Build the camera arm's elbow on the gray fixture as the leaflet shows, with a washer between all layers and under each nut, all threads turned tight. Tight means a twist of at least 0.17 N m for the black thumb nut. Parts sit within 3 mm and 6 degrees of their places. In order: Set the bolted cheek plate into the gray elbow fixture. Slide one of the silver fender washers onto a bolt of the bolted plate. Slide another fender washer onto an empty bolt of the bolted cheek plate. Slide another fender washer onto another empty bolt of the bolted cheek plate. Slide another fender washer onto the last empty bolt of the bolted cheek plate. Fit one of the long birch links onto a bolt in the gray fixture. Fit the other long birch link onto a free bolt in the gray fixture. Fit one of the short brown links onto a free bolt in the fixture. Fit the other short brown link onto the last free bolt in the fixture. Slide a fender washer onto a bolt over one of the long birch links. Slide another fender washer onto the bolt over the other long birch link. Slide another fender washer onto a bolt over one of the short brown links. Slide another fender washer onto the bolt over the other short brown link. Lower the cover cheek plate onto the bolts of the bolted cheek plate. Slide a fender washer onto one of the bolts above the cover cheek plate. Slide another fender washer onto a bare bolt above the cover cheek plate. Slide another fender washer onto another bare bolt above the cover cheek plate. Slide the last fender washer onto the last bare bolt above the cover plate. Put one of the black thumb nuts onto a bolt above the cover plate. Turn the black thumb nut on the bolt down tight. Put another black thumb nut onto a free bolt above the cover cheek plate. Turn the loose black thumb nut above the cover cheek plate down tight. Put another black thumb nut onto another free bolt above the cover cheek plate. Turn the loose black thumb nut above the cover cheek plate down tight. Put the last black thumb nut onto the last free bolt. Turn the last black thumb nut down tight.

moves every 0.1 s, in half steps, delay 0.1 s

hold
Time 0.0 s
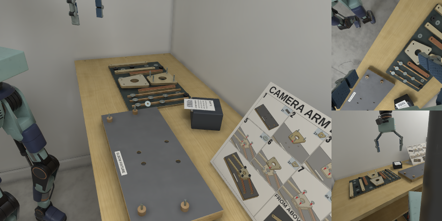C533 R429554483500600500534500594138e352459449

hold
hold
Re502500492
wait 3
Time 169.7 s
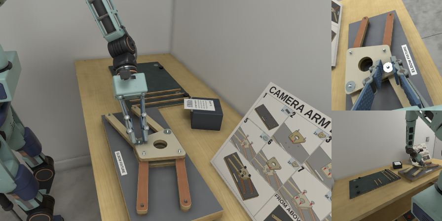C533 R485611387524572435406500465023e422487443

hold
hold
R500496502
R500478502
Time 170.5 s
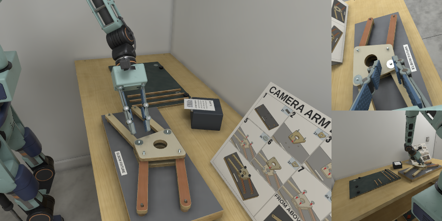C533 R485605394528572437408500460031e418483444

R504498608498476500500
R504500606500476500500
R504500608502478500500
R504502610500476500500
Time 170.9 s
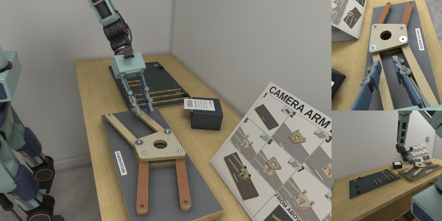C533 R486605417539572442417500444031e413480453

R504502608500476500500
R502502608500476500500
R504500608500476500500
R504500610502476500500
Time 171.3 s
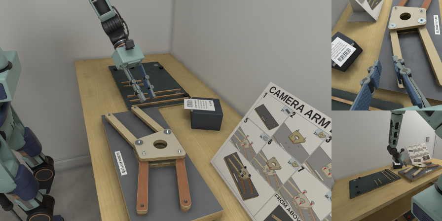C533 R487605441549572450428500430031e409480460

R504500608502476500500
R504502608500476500500
R504502610500476500500
R504500610500476500500
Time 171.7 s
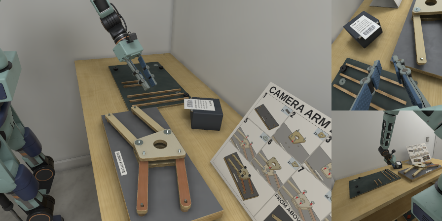C533 R488605465557572460442500419031e407482467

R504500608500476500500
R504500608502476500500
R504500610502476500500
R502500608500476500500
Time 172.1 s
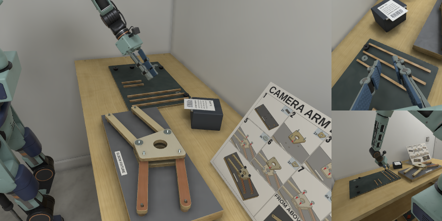C533 R488605489563572470457500410031e406484473

R502502610500476500500e505520524
R504500610502476500500
R504500606502476500500
R504500610500476498500
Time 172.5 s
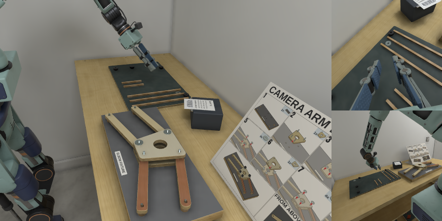C533 R489605513567572482474500404031e406489479

R504500610500476498500
R504500610502474500500
R502500610502474500500
R502500608502476500500
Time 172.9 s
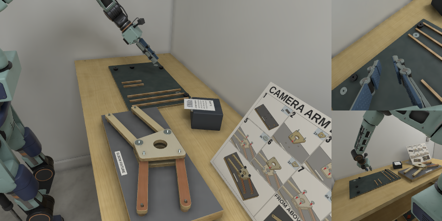C533 R490605537569572494492500400031e407495485

R502502610502476500500
R504500610500474498500
R504502608500476498500
R504510606502476500500
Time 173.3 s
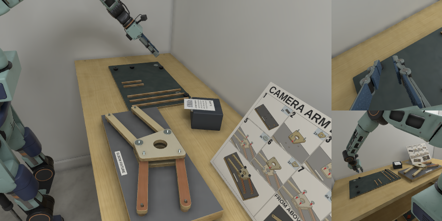C533 R490605561569572506509499400031e408504492

R504524600502476500500
R504552568502484498500
R500576538502490498500
R501566514
